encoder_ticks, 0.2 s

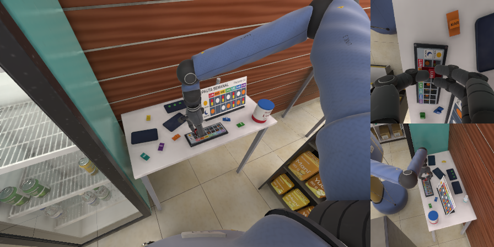R joints 105 34 -119 122 -75 -2 163, 628 -190 53, 3 -14 -99, 98 20 0, 9, tips 0 -17 159, 15 14 160, -15 14 161. Torso joints 643. Base. Camera 135 -21 684, 66 -14 -74, -21 -98 0
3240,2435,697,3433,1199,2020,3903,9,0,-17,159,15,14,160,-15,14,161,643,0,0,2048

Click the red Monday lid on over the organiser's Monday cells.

3225,2428,689,3427,1213,2007,3926,0,0,-13,156,15,9,158,-15,8,158,644,0,0,2048
